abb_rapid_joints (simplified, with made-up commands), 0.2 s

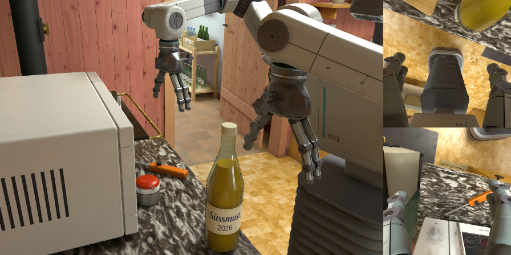R joints 42 132 -28 115 -54 81 92, 396 -474 160, -1 0 -100, 0 100 0, 126, tips 0 -75 146, 12 74 147, -12 74 147. L joints 119 22 -79 91 -77 106 -18, 494 4 194, -1 0 -100, 0 -100 0, 126, tips 0 75 145, 12 -74 147, -12 -74 147. Torso joints 143. Camera 995 346 496, -59 -71 -39, -77 64 2
T_ROB_R: MoveAbsJ [42.4,131.6,-28.4,114.7,-54.4,80.5,91.6], v10, fine, tool0;
T_ROB_R: g_MoveTo 126.1;
T_ROB_R: Set_thumb [0.0,-74.9,145.6];
T_ROB_R: Set_index [11.5,73.6,146.7];
T_ROB_R: Set_middle [-11.5,73.6,146.7];
T_ROB_L: MoveAbsJ [118.6,21.7,-78.5,90.7,-76.6,106.0,-17.8], v10, fine, tool0;
T_ROB_L: g_MoveTo 126.1;
T_ROB_L: Set_thumb [0.0,75.1,145.4];
T_ROB_L: Set_index [11.5,-74.0,146.6];
T_ROB_L: Set_middle [-11.5,-74.0,146.6];
Set_torso [142.6];

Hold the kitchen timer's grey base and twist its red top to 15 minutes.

T_ROB_R: MoveAbsJ [47.9,134.7,-29.8,115.5,-52.2,82.0,89.5], v150, fine, tool0;
T_ROB_L: MoveAbsJ [120.6,21.0,-74.7,91.8,-76.4,109.2,-15.3], v150, fine, tool0;
Set_torso [117.0];
